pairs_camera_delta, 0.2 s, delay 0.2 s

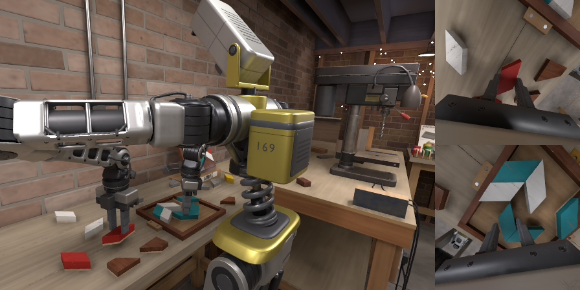R -116 227 811, -16 97 17, -23 -20 95, 37. L -287 239 654, -4 98 21, 94 11 -33, 33. Base. Camera 439, 4 -98 -20

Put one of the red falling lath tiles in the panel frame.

R: position x=-16 y=-31 z=+47 rotation rx=+0.1 ry=+10.3 rz=+1.1 grip=+30 | L: position x=+25 y=-33 z=+26 rotation rx=-0.8 ry=+9.6 rz=+2.0 grip=-5
